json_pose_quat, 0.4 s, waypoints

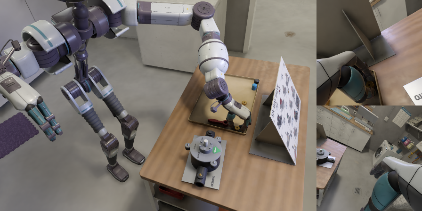R 495 -455 1293, 0 0 -100, 100 0 0, 119, tips 21 -14 152, 30 130 154, 6 130 155. L 825 221 825, -1 0 -100, -91 -42 1, 16, tips 21 -39 154, 34 -75 155, 9 -75 155. Base. Camera 1124 -569 1795, -52 49 -69, 76 64 -12
{"right": {"position": [0.495, -0.455, 1.293], "rotation": [0.000, 0.707, 0.707, 0.000], "gripper": 0.119, "thumb": [0.021, -0.014, 0.152], "index": [0.030, 0.130, 0.154], "middle": [0.006, 0.130, 0.155]}, "left": {"position": [0.825, 0.221, 0.825], "rotation": [0.003, 0.843, -0.539, -0.002], "gripper": 0.016, "thumb": [0.021, -0.039, 0.154], "index": [0.034, -0.075, 0.155], "middle": [0.009, -0.075, 0.155]}, "base": [0.000, 0.000, 0.000]}

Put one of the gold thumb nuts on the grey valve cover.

{"right": {"position": [0.496, -0.455, 1.293]}, "left": {"position": [0.823, 0.214, 0.850], "rotation": [0.002, 0.845, -0.535, -0.002], "gripper": 0.001, "thumb": [0.023, -0.054, 0.150], "index": [0.033, -0.069, 0.153], "middle": [0.008, -0.069, 0.152]}}
